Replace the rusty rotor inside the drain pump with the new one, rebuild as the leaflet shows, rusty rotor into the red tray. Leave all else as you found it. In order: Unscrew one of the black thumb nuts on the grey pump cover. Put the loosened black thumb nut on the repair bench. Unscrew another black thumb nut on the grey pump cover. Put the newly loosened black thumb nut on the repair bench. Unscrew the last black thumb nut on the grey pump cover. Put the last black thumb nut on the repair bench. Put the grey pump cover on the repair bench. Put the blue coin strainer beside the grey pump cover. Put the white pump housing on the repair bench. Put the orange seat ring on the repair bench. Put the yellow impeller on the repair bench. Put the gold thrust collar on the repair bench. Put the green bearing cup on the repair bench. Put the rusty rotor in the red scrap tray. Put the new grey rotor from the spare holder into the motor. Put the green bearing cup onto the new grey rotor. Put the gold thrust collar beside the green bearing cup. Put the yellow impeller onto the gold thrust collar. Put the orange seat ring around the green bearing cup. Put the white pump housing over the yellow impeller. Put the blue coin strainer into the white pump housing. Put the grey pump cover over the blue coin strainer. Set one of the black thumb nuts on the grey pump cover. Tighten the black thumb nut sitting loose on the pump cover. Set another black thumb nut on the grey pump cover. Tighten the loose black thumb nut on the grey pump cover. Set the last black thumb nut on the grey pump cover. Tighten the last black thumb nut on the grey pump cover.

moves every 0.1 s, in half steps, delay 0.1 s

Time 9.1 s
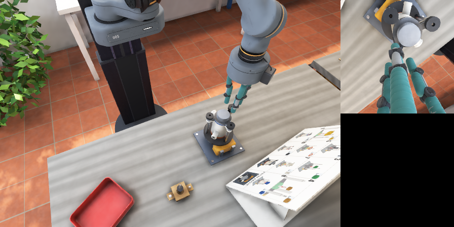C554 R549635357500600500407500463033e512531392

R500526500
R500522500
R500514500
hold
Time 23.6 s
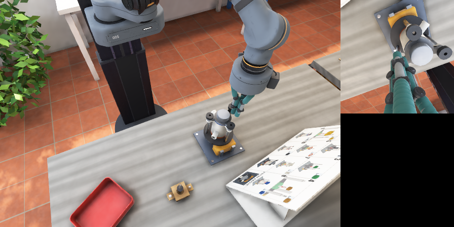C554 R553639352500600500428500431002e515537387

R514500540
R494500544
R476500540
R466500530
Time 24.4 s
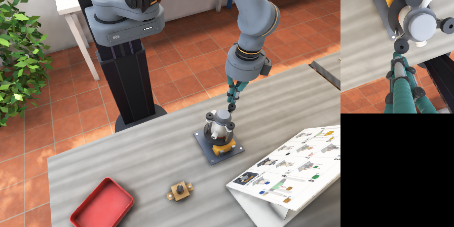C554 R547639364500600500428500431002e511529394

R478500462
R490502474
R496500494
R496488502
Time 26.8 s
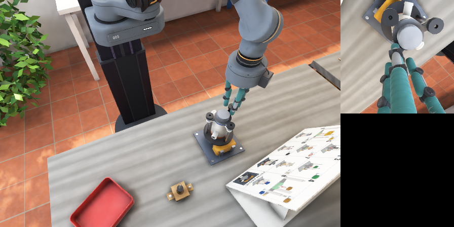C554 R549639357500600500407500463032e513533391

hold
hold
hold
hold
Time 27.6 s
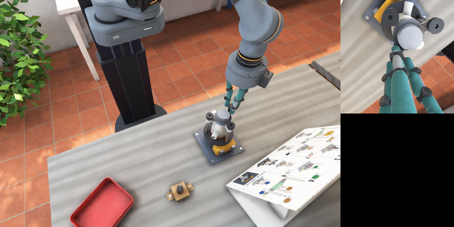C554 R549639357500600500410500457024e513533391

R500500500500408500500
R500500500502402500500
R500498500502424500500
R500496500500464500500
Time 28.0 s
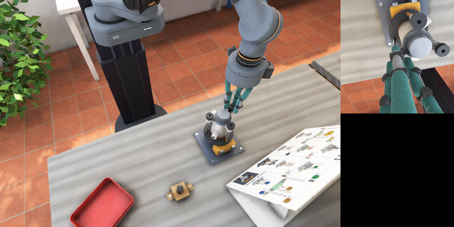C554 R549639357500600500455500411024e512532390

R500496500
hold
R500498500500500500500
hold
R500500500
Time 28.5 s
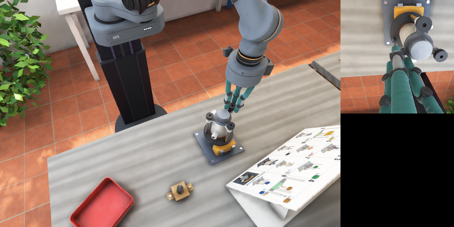C554 R549638357500600500459500409024e512532390

hold
hold
hold
R500500502
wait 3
R498470504
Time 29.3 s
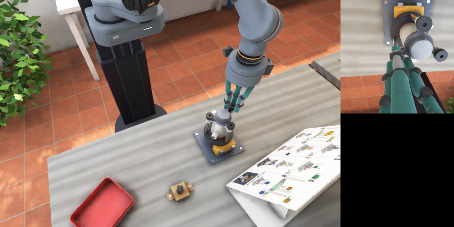C554 R549638357500600500459500409024e512532390

R492442516
R476450552
R463480584
R461518590
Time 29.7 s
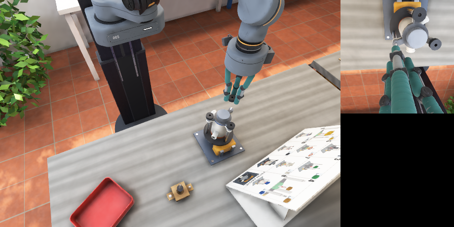C554 R545629365501600499459500409024e506522399

R465550582
R473578562
R482594544
R488604530
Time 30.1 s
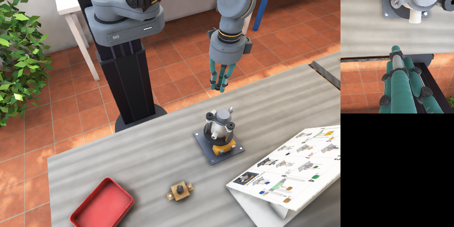C554 R538642381500600500458500409024e510523403

R492606520
R494606512
R496604508
R500592504
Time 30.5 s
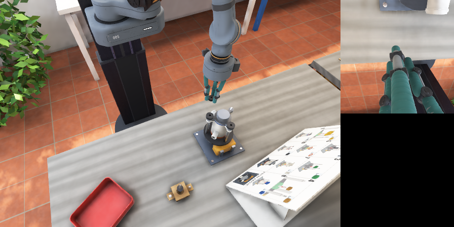C554 R536666385499600500458500409024e522539395

R502572502
R500542500
R500518498
R500506498
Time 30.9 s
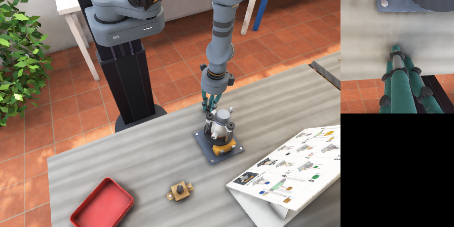C554 R536679385500600500458500409023e526548393

hold
hold
R500502500502500500510
hold
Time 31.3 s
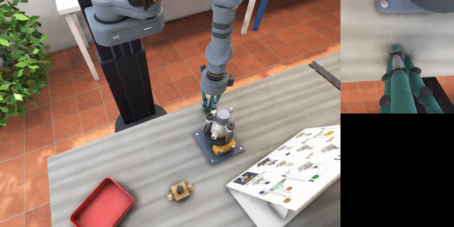C554 R536680385500600500458500409023e526548392

hold
hold
hold
hold
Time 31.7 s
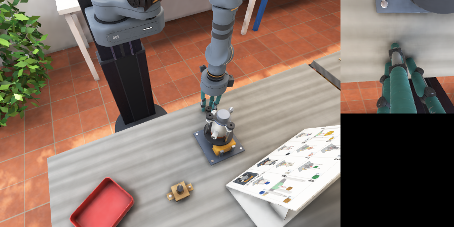C554 R536680385500600500458500409034e526548392

R500482498
R500450498500504500500
R500422498500510500500
R500404496500514500500
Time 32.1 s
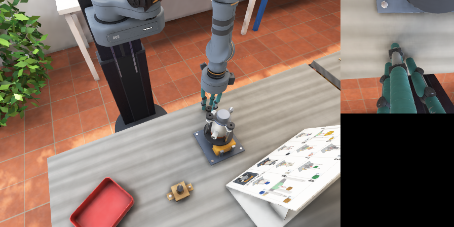C554 R536670385501600500455500411034e522539395

R500396490500518502500e454424540
R502396484500520502500
R504398476500522502500
R504402464500524502500
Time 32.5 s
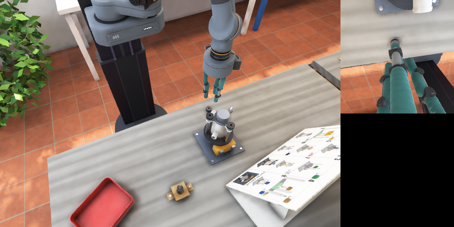C554 R537650382501600500444500417034e511524403

R508408448500524502500
R511418434502524502500
R515436420502526500500
R517456406500524500500
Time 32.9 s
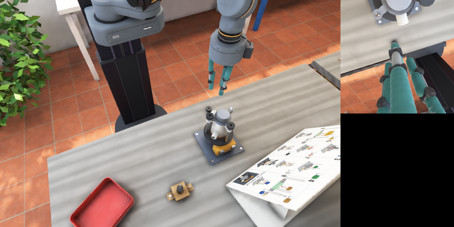C554 R539630370500600500430500428034e504520400

R517476398500522502500
R519494394500520500500
R517518400498518500500
R513542414498520500500
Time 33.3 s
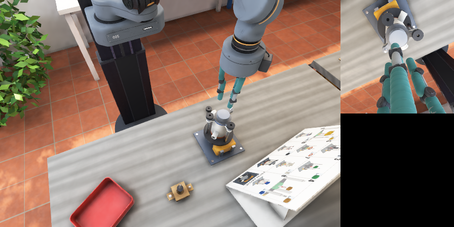C554 R543626348500600501420500441034e507530386

R511556442498516498500
R506558472
R502546494
R500526502
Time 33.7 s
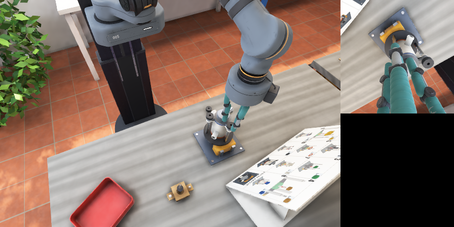C554 R545637338499600501415500448034e510540378

R500512500
hold
hold
hold
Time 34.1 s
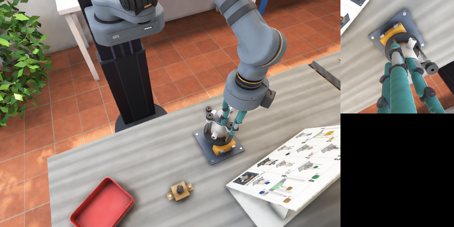C554 R545640338500600500415500448034e510540378

R500500500500500500481
hold
R500500500
hold
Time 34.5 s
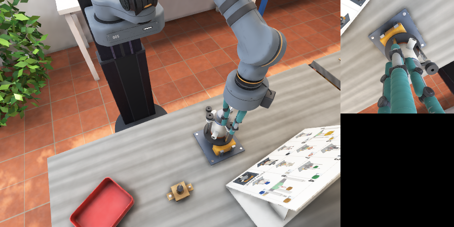C554 R545640338500600500415500448025e510540378

hold
hold
hold
hold
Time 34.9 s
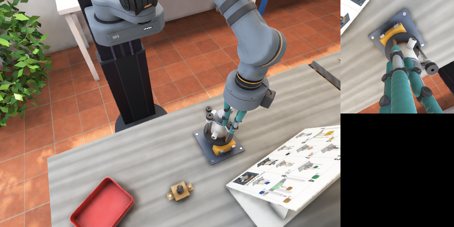C554 R545640338500600500415500448024e510540378

R500500500500476500500
R500500500500432500500
R500500500502402500500
R500500500502394500500
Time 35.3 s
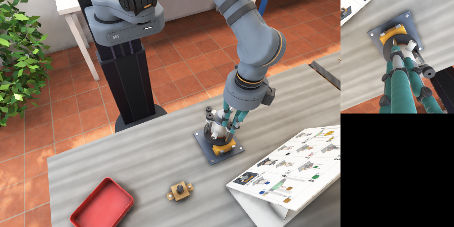C554 R545640338500600500437500422024e509540378

R502500500500418500500
R502500500500462502500
hold
R502500500500500500500
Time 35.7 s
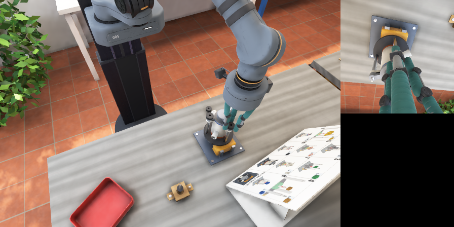C554 R545640338500600500480500402024e508540377

hold
hold
R502500500500500500510
R502500500500500500509
hold
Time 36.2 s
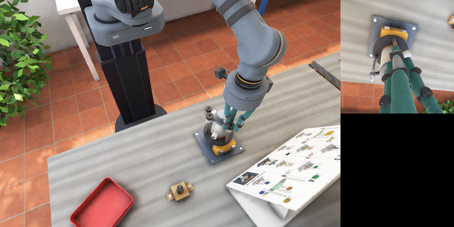C554 R545640338500600500481500402033e508540377

hold
R498494500500510500500
R498486500500526500500
R500480500500534500500
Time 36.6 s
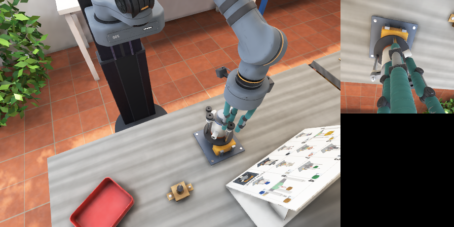C554 R545638338500600500472500404033e508539377

R500480500500536500500
R490486500500538500480
R476494500500538500500
R468500502500530500500
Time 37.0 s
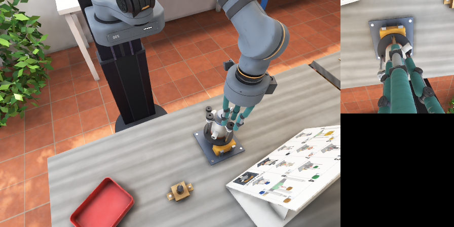C554 R543635339500600500446500416022e507536378

R470502502
R480502502
R490502500
hold
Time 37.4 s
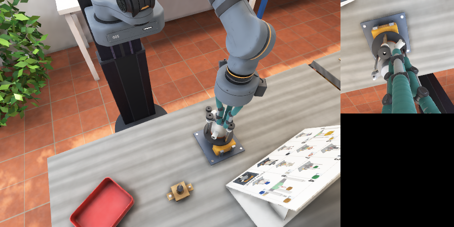C554 R538636339500600500441500420013e504534379

hold
R500500500500500500488
hold
hold
hold
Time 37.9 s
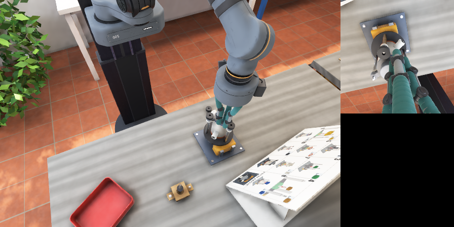C554 R538636339500600500441500420004e504534379

hold
hold
R500508500
R500522500
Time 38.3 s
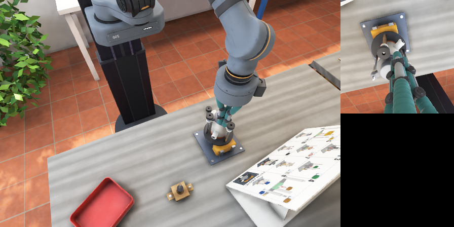C554 R538636339500600500441500420002e504534378

R504524500
R510516498
R510508490
R506502474
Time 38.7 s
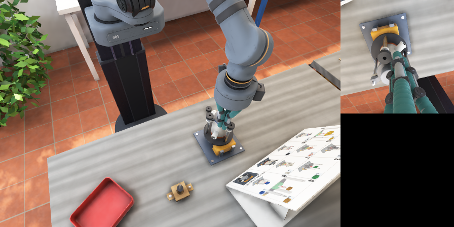C554 R539640339499600500441500420002e506537377

R512500462
R528500466
R540502484
R542502504
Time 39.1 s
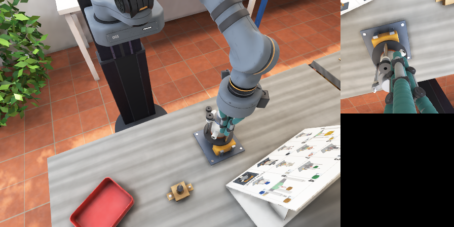C554 R543640332500600500441500419002e507543373

R542500518
R542500526
R532500528
R522500540
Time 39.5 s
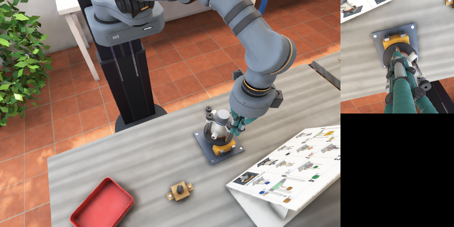C554 R550640334500600499441499419002e512546375

R502500546
R480500542
R484498524
R512498502
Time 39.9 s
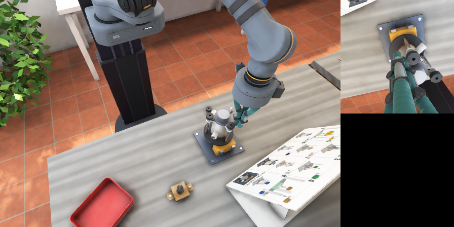C554 R550640342501600499441500419002e512540380

R528500476
R518502444
R483500432
R440500443
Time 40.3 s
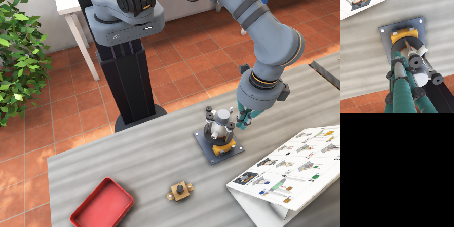C554 R552640333499600500441500419002e513550373

R422498477
R430498525e468436520
R460498550
R496498552
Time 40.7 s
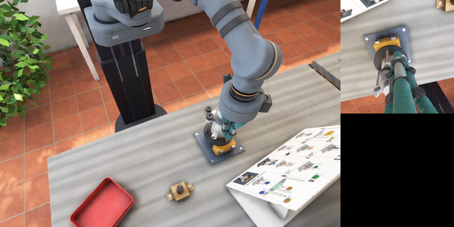C554 R538640333502600500440501420002e505538375

R512500524
R508502486
R514502468
R528502468
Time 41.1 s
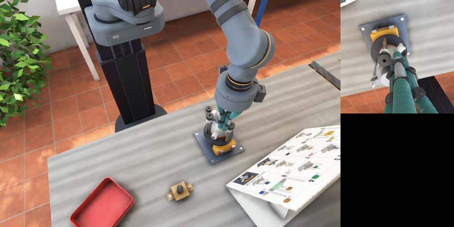C554 R539640335499600500441500420002e506540375

R540502484
R544500504
R544500518
R542500526
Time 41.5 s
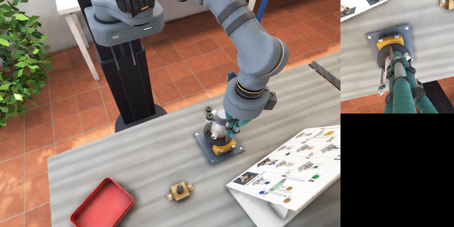C554 R546640332500600500441500419002e510545374

R532500528
R520500540
R502500546
R480502540
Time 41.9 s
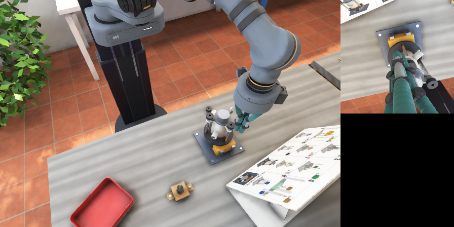C554 R552640338500600500441500419002e513543379

R484498524
R510498504
R528500476
R520502444
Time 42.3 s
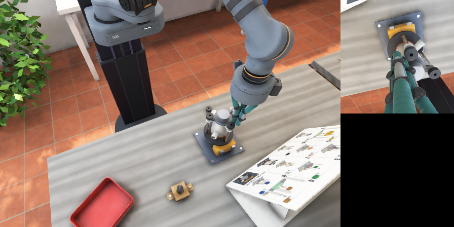C554 R552640342500600500441500419002e514544379

R483502432
R440500443
R422498477
R428498525
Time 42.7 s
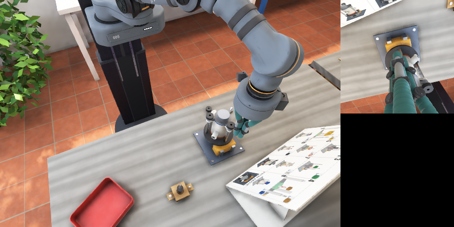C554 R543640329501600500441501420002e507545372

R458498550
R496498550
R514500524
R510502488
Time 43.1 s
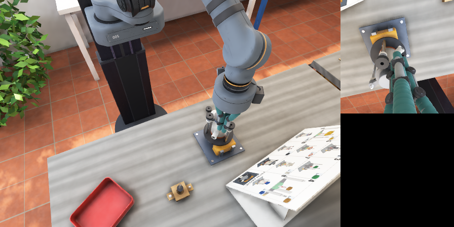C554 R539640338500600499441500419002e506537377

R514502468
R528502468
R540502484
R544502504
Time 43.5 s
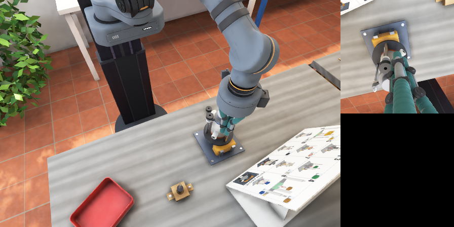C554 R542640332500600500441500420002e507543374

R544502518
R542502526
R532500528
R522500540
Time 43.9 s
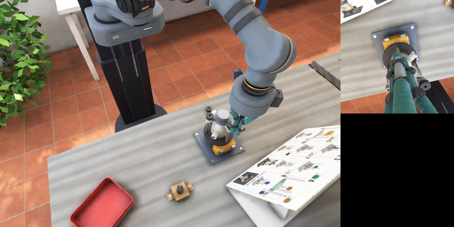C554 R551640334500600499441499419002e512546376

R502502546
R480502542
R474500526
R484498508
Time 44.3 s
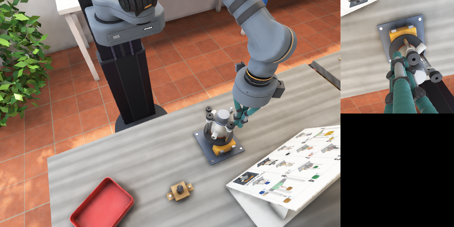C554 R550640342501600499441500419002e512540380

R496500500
hold
hold
R516500494
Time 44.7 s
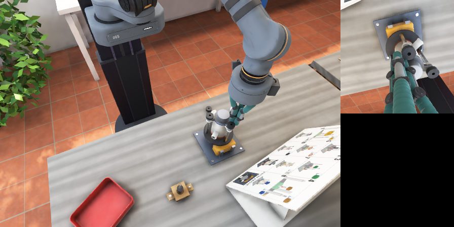C554 R549640343500600500441500420002e511539380

R532498486
R528500458
R505502434
R461500436
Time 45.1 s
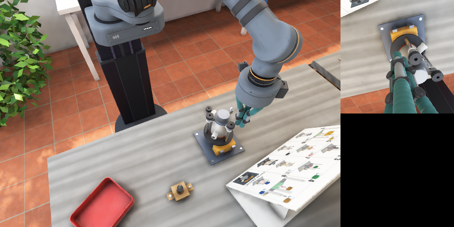C554 R553640337499600500441499419002e513549375

R428500457
R424498501
R440498543
R478498554
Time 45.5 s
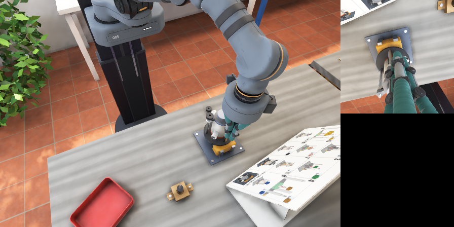C554 R539640331501600500441501420002e504539374

R508498540e514488528
R514500506
R510502476
R522502466
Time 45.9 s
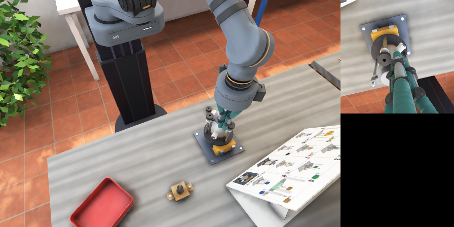C554 R539639336500600500441500420002e506539376

R534502474
R544502494
R546502510
R544502522
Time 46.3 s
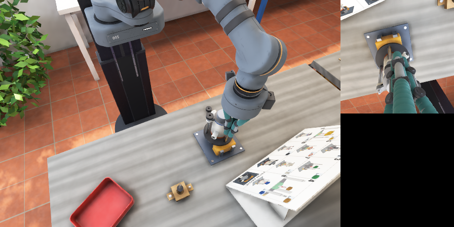C554 R545639332500600500441500420002e509545374

R538502528
R526500534
R512500544
R488500544
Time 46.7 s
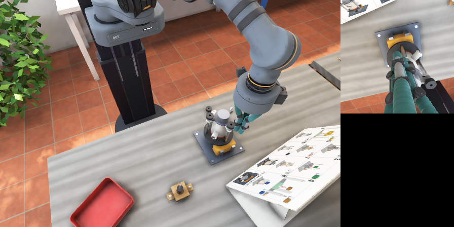C554 R552640337501600499441500419002e513544378

R478500534
R496500512
R524498490
R526500460
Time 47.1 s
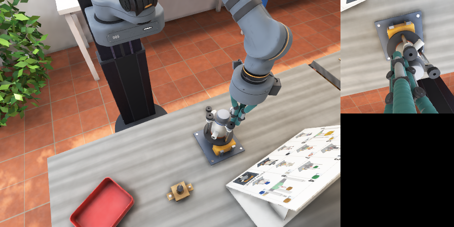C554 R551639342500600500441500420002e513543380

R505502434
R461502434
R426500457
R422496501
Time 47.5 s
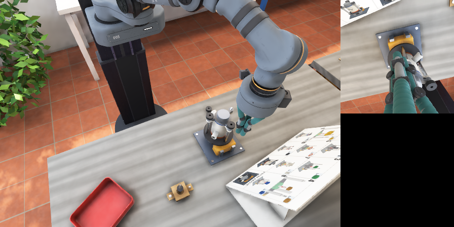C554 R545640329500600500441500419002e509547372

R442496543
R480498552
R508500540
R512502506
